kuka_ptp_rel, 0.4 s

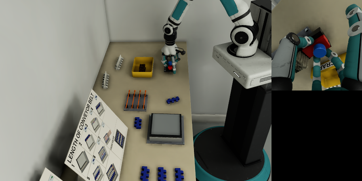R joints 49 28 126 1 26 -26, 334 -311 64, 1 0 -100, 92 -40 1, 28, tips 0 -24 146, 89 -29 145, 12 17 146, -12 17 146, -90 -30 145. Torso joints 764. Base. Camera 942 1064 1056, -20 -75 -62, -95 31 -6

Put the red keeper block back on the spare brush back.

PTP_REL {A1 0.09, A2 -2.00, A3 0.18, A4 -0.05, A5 1.84, A6 0.28}
GRIP(46.2)
SET_thumb({thumb_x 0.0, thumb_y -9.5, thumb_z 0.3})
SET_index({index_x 11.4, index_y -3.9, index_z -6.4})
SET_middle({middle_x 6.3, middle_y 10.0, middle_z 0.3})
SET_ring({ring_x -7.4, ring_y 9.1, ring_z 0.3})
SET_little({little_x -9.9, little_y -3.8, little_z -4.8})
